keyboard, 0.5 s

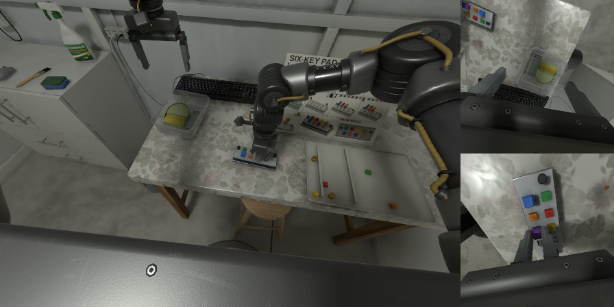R 103 541 359, 1 100 -1, 27 1 96, 17. L -181 275 487, 0 100 0, -100 0 10, 110. Base. Camera 600, 0 83 56, 100 0 0

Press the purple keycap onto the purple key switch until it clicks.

R> f18 x17
